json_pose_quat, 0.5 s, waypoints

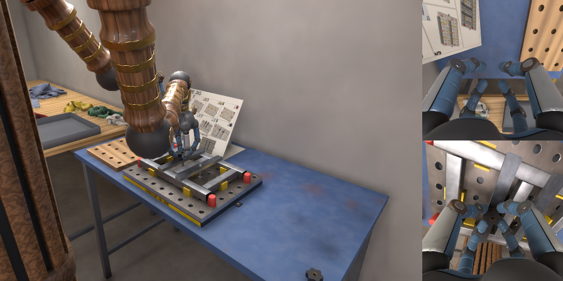R 520 100 962, 0 0 -100, -45 -89 0, 35, tips 0 -27 179, 27 -1 179, 1 27 179, -27 0 179. L 681 512 1057, 0 0 -100, -71 -71 0, 42, tips 0 31 179, 31 0 179, 0 -30 179, -31 0 179. Base. Camera -163 -663 1454, 69 61 -39, 67 -74 1
{"right": {"position": [0.520, 0.100, 0.962], "rotation": [0.000, -0.973, 0.230, 0.000], "gripper": 0.035, "thumb": [0.000, -0.027, 0.179], "index": [0.027, -0.001, 0.179], "middle": [0.001, 0.027, 0.179], "ring": [-0.027, 0.000, 0.179]}, "left": {"position": [0.681, 0.512, 1.057], "rotation": [0.002, 0.924, -0.382, 0.002], "gripper": 0.042, "thumb": [0.000, 0.031, 0.179], "index": [0.031, 0.000, 0.179], "middle": [0.000, -0.030, 0.179], "ring": [-0.031, 0.000, 0.179]}, "base": [0.000, 0.000, 0.000]}

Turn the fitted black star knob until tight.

{"right": {"position": [0.520, 0.100, 0.963], "rotation": [-0.001, -1.000, 0.011, 0.001], "gripper": 0.046, "thumb": [0.000, -0.033, 0.179], "index": [0.034, 0.000, 0.178], "middle": [0.000, 0.033, 0.178], "ring": [-0.033, 0.000, 0.178]}, "left": {"rotation": [0.001, 0.924, -0.382, 0.002]}}
